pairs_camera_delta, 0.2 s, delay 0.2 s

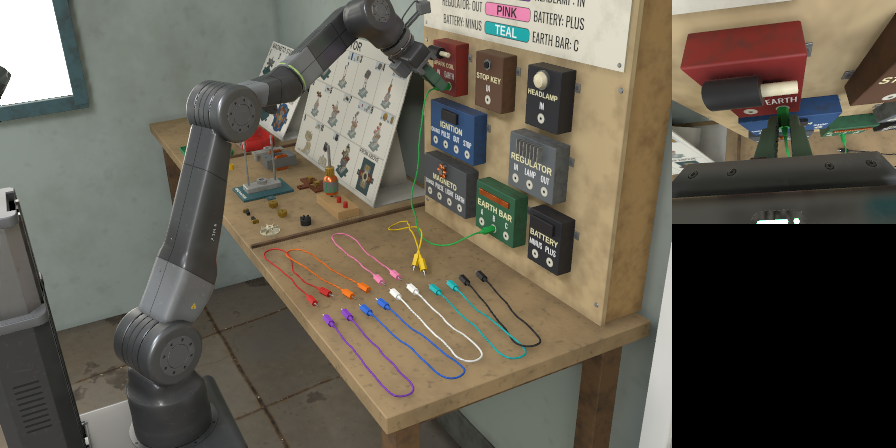R 219 -301 1488, 68 50 53, 39 36 -85, 13. Base. Camera 1541, -6 -91 -42

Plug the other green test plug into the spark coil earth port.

position x=+12 y=-3 z=+5 rotation rx=+0.5 ry=+0.3 rz=-0.8 grip=-13 | base forward=+0 left=+0 turn_left=+0.0
